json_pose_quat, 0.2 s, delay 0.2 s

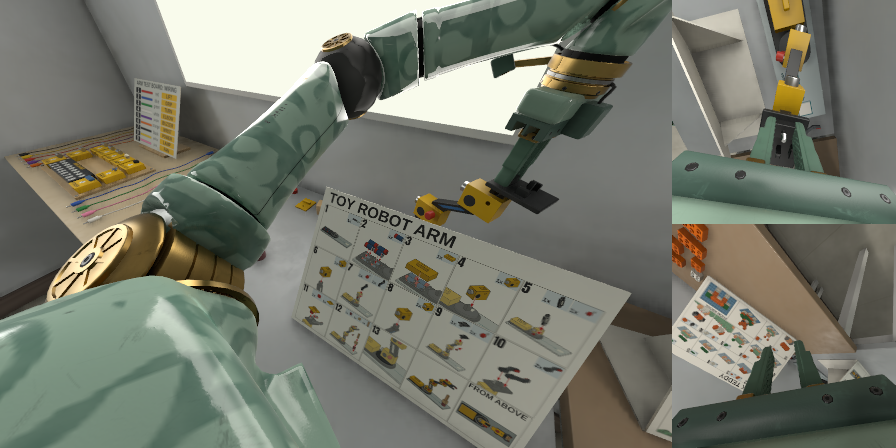R 477 -420 218, 56 41 -72, -82 18 -54, 27. L 598 197 317, 0 9 -100, 100 -1 -1, 23. Base. Head 58 41. Camera 192 72 489, 40 64 -65, 85 -53 0
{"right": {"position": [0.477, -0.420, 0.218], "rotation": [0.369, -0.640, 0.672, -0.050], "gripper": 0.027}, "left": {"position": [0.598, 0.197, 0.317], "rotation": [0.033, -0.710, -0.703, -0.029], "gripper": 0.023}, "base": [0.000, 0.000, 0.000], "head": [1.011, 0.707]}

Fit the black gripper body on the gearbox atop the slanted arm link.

{"left": {"position": [0.598, 0.198, 0.299], "gripper": 0.000}}
